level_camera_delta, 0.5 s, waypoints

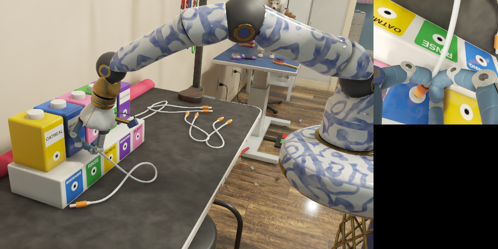R -233 471 863, -28 95 11, -41 -1 -91, 1, tips 0 -14 132, 2 3 133, -7 5 133. Base. Camera 582, 3 40 92, 100 -7 0

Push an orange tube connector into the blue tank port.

R488502504503500507507t500515490i480487480m518489483 B500500500
